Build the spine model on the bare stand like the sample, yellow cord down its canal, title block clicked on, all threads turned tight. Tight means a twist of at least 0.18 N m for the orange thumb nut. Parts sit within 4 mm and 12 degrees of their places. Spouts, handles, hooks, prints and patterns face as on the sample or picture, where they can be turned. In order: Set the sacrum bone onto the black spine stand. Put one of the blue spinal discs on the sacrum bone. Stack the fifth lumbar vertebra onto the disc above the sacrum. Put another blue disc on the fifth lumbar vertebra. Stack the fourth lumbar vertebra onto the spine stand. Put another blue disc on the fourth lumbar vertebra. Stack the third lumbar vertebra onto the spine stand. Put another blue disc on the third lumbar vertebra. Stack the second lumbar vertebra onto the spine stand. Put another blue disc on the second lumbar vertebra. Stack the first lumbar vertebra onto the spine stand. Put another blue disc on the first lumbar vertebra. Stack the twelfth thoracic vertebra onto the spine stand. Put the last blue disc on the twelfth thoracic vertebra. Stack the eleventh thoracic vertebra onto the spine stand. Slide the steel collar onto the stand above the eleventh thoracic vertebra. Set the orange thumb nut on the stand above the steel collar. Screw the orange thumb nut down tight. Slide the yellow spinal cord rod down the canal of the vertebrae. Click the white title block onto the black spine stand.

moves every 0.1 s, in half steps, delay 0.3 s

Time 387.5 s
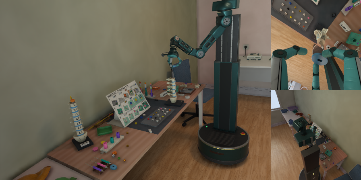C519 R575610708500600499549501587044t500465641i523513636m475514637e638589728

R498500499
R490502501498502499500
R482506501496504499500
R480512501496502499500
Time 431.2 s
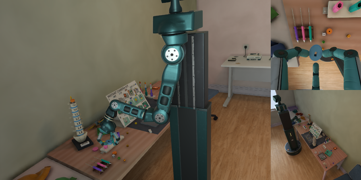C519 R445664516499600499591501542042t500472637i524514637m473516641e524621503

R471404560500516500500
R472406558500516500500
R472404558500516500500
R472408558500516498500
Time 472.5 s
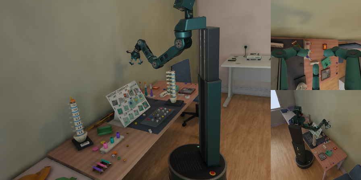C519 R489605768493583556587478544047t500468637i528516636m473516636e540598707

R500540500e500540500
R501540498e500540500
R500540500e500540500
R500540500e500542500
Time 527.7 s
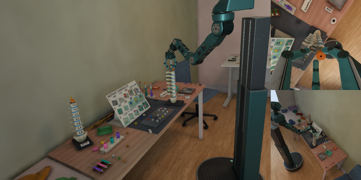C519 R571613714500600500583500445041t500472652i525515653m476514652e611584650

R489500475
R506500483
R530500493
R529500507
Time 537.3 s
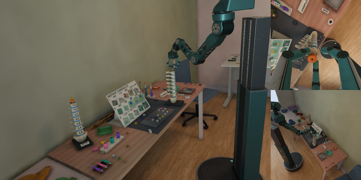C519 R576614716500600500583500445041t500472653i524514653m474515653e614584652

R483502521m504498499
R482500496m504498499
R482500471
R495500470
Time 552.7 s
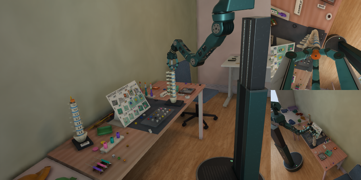C519 R574614713500600500570500428023t500480652i517510652m483510652e612587648

Rt500499500i501500500m499500500
Rt500498500i501501500m499501500
Rt500498500i502501499m498501499
Rt500497500i503501500m498501500
Rm497502500
Ri502501500
Rt500499500i502501500
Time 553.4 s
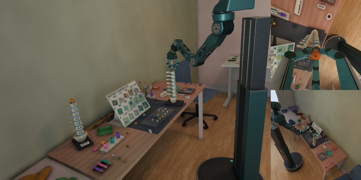C519 R574614713500600500570500428028t500477652i519511652m481511652e612587648

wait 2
R500498498
R500498498500478500500
R500498500500442500500
R500500502500414500500
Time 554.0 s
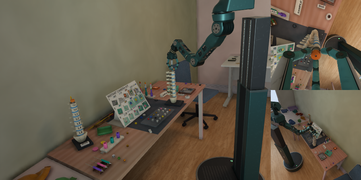C519 R574614713500600500570500428034t500475652i522513652m478513652e612587648

R501500502500404500500
R502500500500402500500
R500498500500402502500
R500500500500402502500
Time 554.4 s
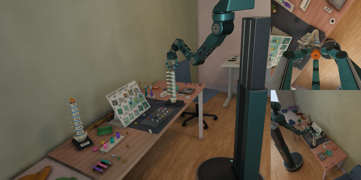C519 R574614713500600500590499457034t500475652i522513652m478513652e614585651

R500500500500402500500
R498500500500424500500
R498498500500460502500
hold
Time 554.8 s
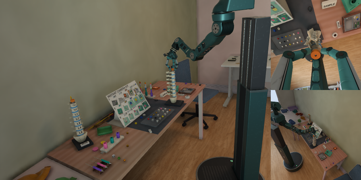C519 R574614713500600500597500525034t500475652i522513652m478513652e614576659

hold
R500498500
hold
Rt500503500i498499500m502499500
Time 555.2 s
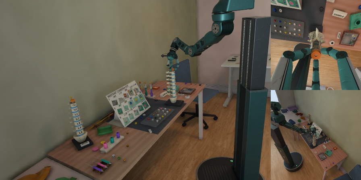C519 R574614713500600500582500557034t500475652i522513652m478513652e612570663

Rt500505500i496497500m504498500
Rm504498500
Rt500505500i496497500m504497500
Rt500502500i499500500m504497500
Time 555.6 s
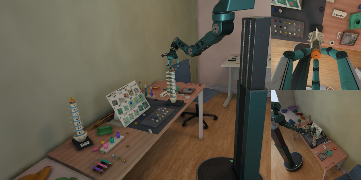C519 R574614713500600500582500557032t500476652i521512652m479512652e612570663

Rt500499500m505497500
Rt500504498i494497497m504498497
Rt500508496i490494495m508496495
Ri490494495
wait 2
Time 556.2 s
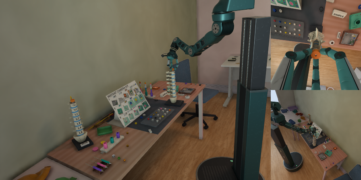C519 R574614713500600500583500556025t500479653i519511653m483510653e612570663

R500500500
R500502500500504500500
R500502500500530498500
R500502500500560498500
R500502500500576500500
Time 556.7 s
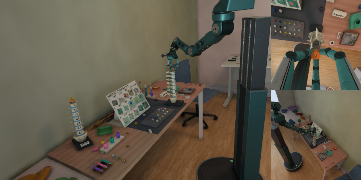C519 R574614713500600500583500556023t500480652i518510652m483510652e612570663

R500502500500578500500t500508497i491494496m509495496
R500502500500578500500t500509497i489493495m510494495
R500502500500578500500t500508497i491494496m509495496
R500502500500578500500t500509496i490493495m510494495
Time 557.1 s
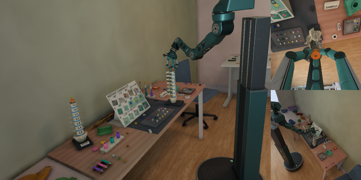C519 R574614713500600500597500525023t500480652i517510652m483510652e614576659

R500502502500578500500t500510496i488492494m511493494
R500502502500578500500i488492494
R500500500500574500500t500509496i490493495m510494495
R500500502500548498500t500510496i489492494m511493494
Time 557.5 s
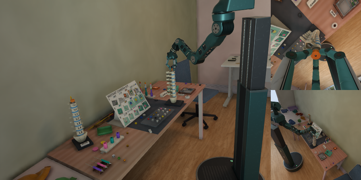C519 R574614713500600500593500464023t500480652i517510652m483510652e614584652

Rt500508497i491493496m509494496
Rt500507497i492494496m508495496
R500500502502500500500t500508497i491493496m510494496
Rt500509497i489493495m511493495
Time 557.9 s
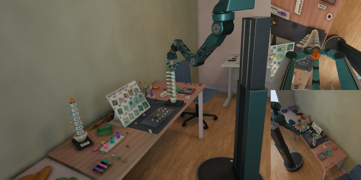C519 R574614713500600500570500429023t500481652i517510652m483510652e612587648

Rt500510496i488492494m512493494
Rt500507497i491494496m509494496
Rt500502499i497498499m503498499
Rt500499500i501500500m499500500
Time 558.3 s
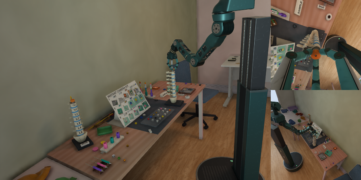C519 R574614713500600501570500429023t500481652i517510652m483510652e612587648

Rt500499500i501501500m499501500
Rt500498500i502501500m499501500
R500502500t500498500i502501500m498501500
Rt500497500i503502500m498501500
Rm498501499
Rt500498500
Rm499501500
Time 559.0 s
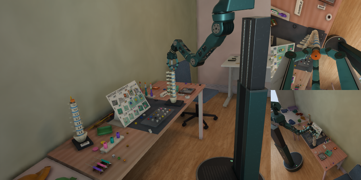C519 R574615713500600501570500429029t500477652i520511652m480512653e612587648

Rt500499500
R500498500t500499500
R500498500498494500500
R500498500498462500500
R500500500500426500500
R502500500500406500500
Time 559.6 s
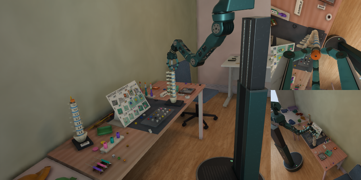C519 R574614713500600500570500429034t500475652i522513653m478513652e612587648

R500500500500402502500
R500498502500404502500
R500498502500402500500
R500498500500402500500
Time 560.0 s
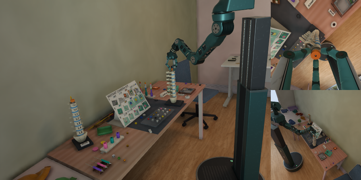C519 R574614713501600500596499473034t500474653i522513653m478513652e614584652

R500500500500410502500
R500500500500442502500
R500498500500476500500
hold
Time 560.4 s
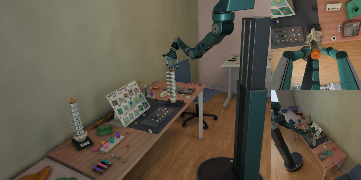C519 R574614713500600500591500541034t500474653i522513653m478513652e613575660

hold
Rt500503500i497499500m502499500
Rt500505500i496497500m504498500
Rt500505500m504498500
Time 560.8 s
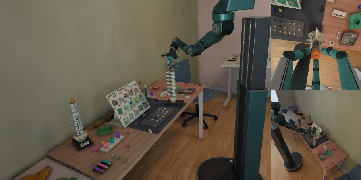C519 R574614713500600500582500557034t500474653i522513653m478513652e612569663

Rt500505500i495497500m504497500
Rt500501500i495497500m504497500
Rt500502499i498499499m503498499
R500502500t500506497i493496496m507496496
Rt500508496i491495495m509495495
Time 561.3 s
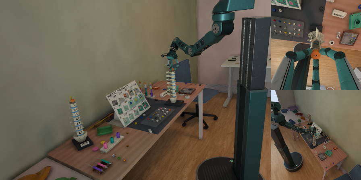C519 R574614713500600500582500557025t500479653i518510653m481511653e612569663

hold
Rt500507497i492495496
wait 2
R500502500500504500500
R500502500500518500500
R500502500500532500500
R500502500500542500500
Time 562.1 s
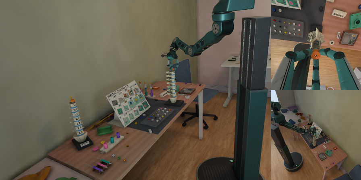C519 R574614713500600500582500557023t500480652i517510652m483510652e612570663

R500502500500544500500t500508497i491494495m509494495
R500502500500544500500t500509497i490494495m510494495
R500502500500544500500t500510496i489493494m511493494
R500502500500544500500i489493494
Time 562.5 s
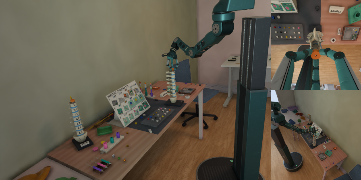C519 R574614713500600500592500540023t500480652i517510652m483510652e613573661

R500502500500544500500i489493494
R500502500500544500500i489493494
R500502500500544500500
R500502500500542500500
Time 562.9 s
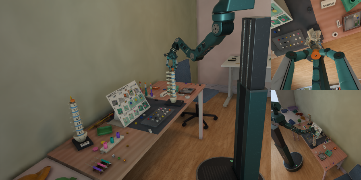C519 R574614713500600500600500510023t500480652i517510652m483510652e614579657

R500502500500542500500
R500500500500544498500
R500500500500544498500
R500502502500544500500
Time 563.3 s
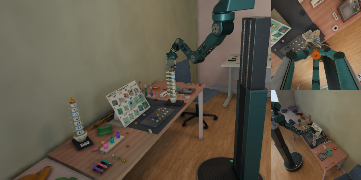C519 R574614713500600500598500482023t500480652i517510652m483510652e614583653

R500502502500544500500
R502500500500544500500
R500502500500540498500
R500502502500526498500
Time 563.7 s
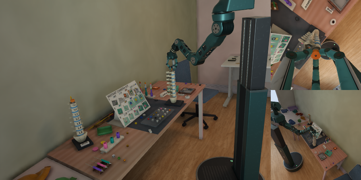C519 R574615713500600500587500450023t500480652i517510652m483510652e614585650

hold
R502500500
hold
R502502500500500500500t500507497i491494496m508495496
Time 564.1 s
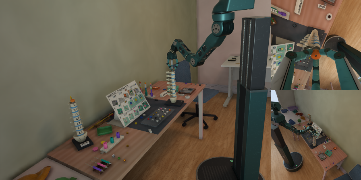C519 R574615713500600500570500429023t500481652i517510652m483510652e612587648

Rt500502499i497498499m503498499
R502500500t500499500i501500500m499500500
Rt500499500i501501500
Rt500499500i502501500m498501500
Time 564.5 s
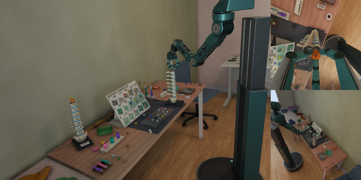C519 R574615713500600500570500429023t500480652i517510652m483510652e612587648

Rt500498500i502501500m498501500
Rt500497500i503502500m497501500
R500500500i502501500
Ri502501500
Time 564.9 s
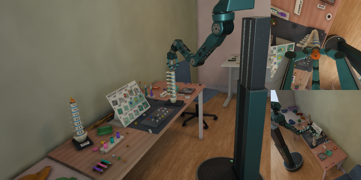C519 R574615713500600500570500429027t500478652i518511652m481511652e612587648

Rt500499500
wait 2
R500498500500494500500
R500498500500462500500i501500500m499500500
R500498500500426500500
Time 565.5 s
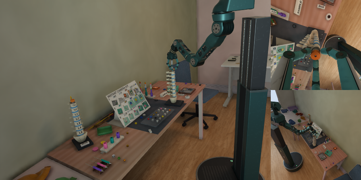C519 R574615713500600500570500429033t500475652i521512652m478512652e612587648

R500498500500406500500
R500500500500402502500
R501500502500402502500
R500500500500404500500
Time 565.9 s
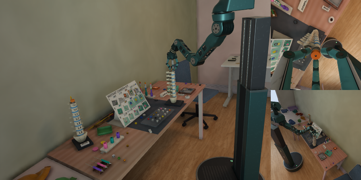C519 R574614713501600500586499449034t500475652i522513652m478513652e613585650

R500498500500404500500
R498498500500408500500
R500498500500440502500
R498500500
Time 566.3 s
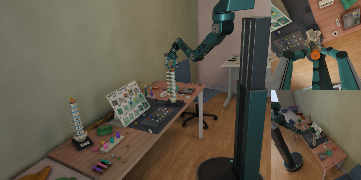C519 R574614713500600500599500516035t500475652i522513652m478513652e614578657

hold
hold
Rt500503500i498499500m502499500
Rt500505500i493496500m507496500
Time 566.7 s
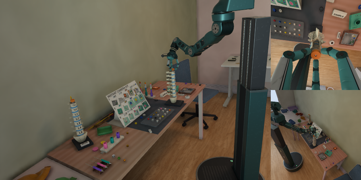C519 R574614713500600500582500557035t500475652i522513652m478513652e612570663

Ri494497500m508495500
Rt500505500m504498500
Rt500502499i498499499
Rt500505498i494496497m506497497
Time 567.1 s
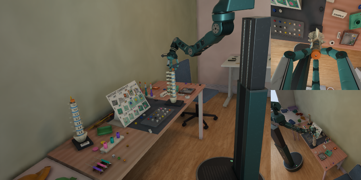C519 R574614713500600500583500556030t500477652i520512652m480512652e612570663

Rt500508496i489494494m510494494
Rt500509496m511494494
hold
Ri490494495
Ri489494495m511494495
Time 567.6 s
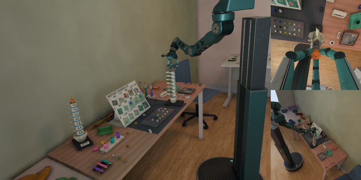C519 R574614713500600500583500556023t500480652i517510652m483510652e612570663

R502500500
R502502500500502500500m511493494
R500502500500516500500t500509496
R500502500500534500500
R502502500500542500500
R502500500500544500500
R500500500500544500500
R500502500500544500500
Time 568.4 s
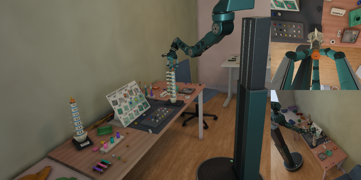C519 R574615713500600500587500550023t500480652i517510652m483510652e613572661

R500500500500544500500
R500500500500544500500
R500500500500544500500
R500500498500542500500
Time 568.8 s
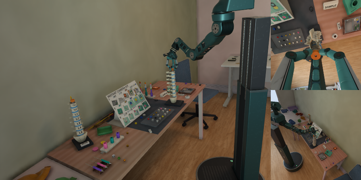C519 R574615713500600500599500517023t500480652i516510652m483510652e614578658

R499500498500542500500
R499500498500544498500
R498500500500544498500
R498502501500544500500
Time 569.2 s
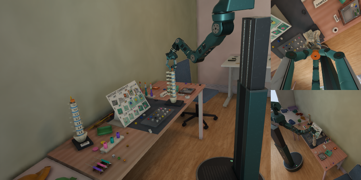C519 R574615713500600500599500487023t500480652i516509652m483510652e614582654

R500502502500544500500
R501500502500544500500
R502500500500544500500
R502502500500542500500
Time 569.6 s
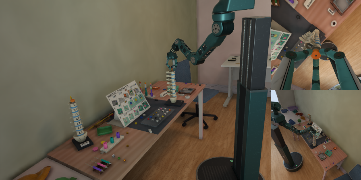C519 R574615713500600500590500457023t500481652i517510652m483510652e614585651

R500500498500528500500
hold
hold
Rt500506498i492496497m510494496
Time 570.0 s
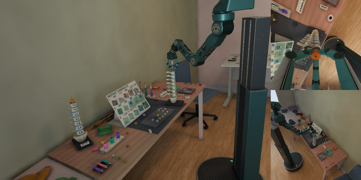C519 R574615713500600500576500435022t500481652i516509652m483510652e613587648

Rt500502499i497499499m503498499
Rt500499500i501500500m499500500
Rt500499500
Rt500498500i501501500m498501500
Rt500498500i502501500m498501500
Rt500497500m498501500
